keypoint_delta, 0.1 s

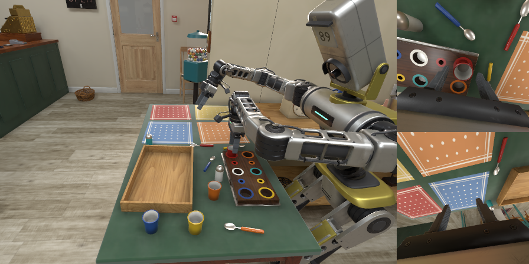R 21 383 1032, -47 88 -6, 11 0 -99, 60. L 171 471 787, -1 100 0, -4 0 100, 64. Base. Camera 543, 2 46 89, 100 -4 0

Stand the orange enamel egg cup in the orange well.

L494469486 B500500500
